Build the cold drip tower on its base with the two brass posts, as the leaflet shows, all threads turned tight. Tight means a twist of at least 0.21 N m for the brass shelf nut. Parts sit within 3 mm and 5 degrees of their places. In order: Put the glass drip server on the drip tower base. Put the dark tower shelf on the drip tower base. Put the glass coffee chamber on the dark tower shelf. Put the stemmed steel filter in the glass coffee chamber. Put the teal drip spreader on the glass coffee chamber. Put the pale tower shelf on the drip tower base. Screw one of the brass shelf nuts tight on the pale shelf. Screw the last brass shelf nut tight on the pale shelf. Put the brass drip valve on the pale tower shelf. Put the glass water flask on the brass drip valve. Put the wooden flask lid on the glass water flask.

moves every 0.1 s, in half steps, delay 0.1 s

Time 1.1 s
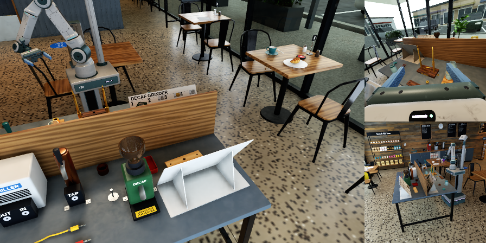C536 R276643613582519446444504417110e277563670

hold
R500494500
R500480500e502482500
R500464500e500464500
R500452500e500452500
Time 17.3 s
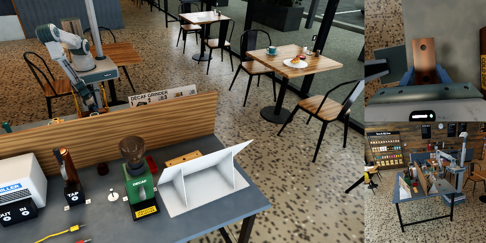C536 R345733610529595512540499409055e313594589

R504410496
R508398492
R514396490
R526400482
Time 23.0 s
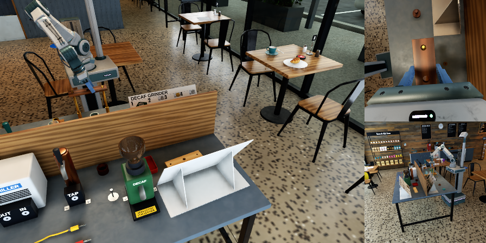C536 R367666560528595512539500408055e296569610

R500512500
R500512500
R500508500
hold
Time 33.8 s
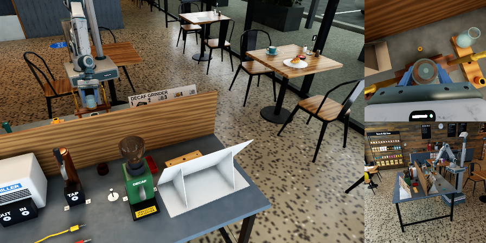C536 R360685556507588453402499482056e343559629

hold
hold
R498502500500500500518
hold
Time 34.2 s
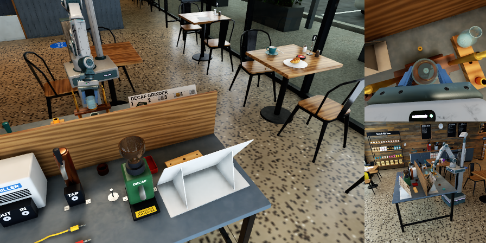C536 R361686556508588453402499482056e341559627

hold
hold
hold
hold
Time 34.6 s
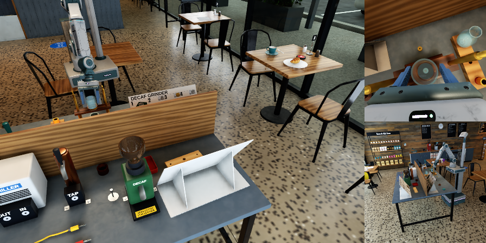C536 R360686556508588452402499482074e341560627

R500476500
R500452500
R504436500500494500500e552482574
R504436500500488500500e526482562
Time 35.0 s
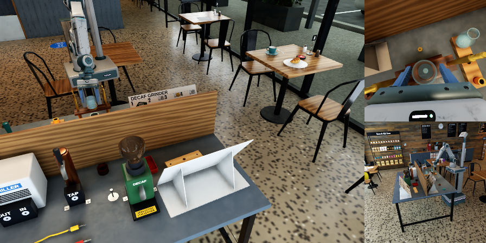C536 R360682556508588453402499482074e346558633

R498450500502472500500
R502468504506450500500
R502480504508432502500
R502482504510424502470
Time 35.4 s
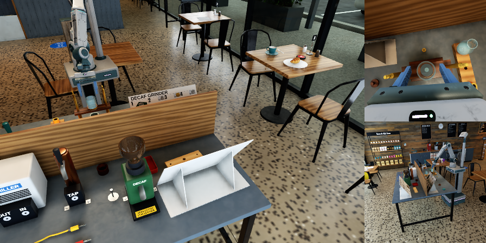C536 R361671557517589457407499463074e343554640

R502480506512422504500
R500480508512420506500
R496482506512418510500
R494482506510416512500
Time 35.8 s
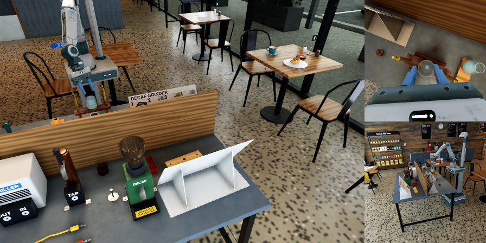C536 R361668558532592478440502420044e335554635

R490482506510414514500
R488480506508410516500
R484480502506408518500
R480480500504406518500
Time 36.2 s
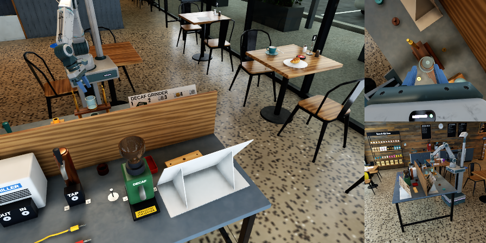C536 R359664559528596504498505400044e335557628

R474480496502406516500
R468480490498406516500
R464480484496406516500
R462480480496404514500
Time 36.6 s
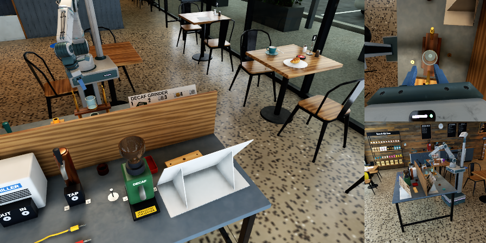C536 R354659558509598518559509420044e336560624

R456482476496404514500
R452484472494404514500
R448484468492404512500
R446484464492404510500
